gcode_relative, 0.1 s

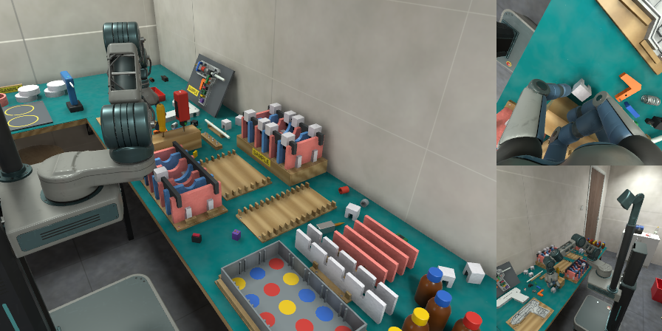R 397 344 74, -2 -13 -99, 100 -6 -1, 46, tips 0 -33 157, -14 0 132, 0 33 158, 23 0 98. Base. Camera -9 -923 699, 48 70 -53, 83 -56 1

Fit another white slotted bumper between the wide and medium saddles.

G91 G1 X0.3 Y0.2 Z-1.7
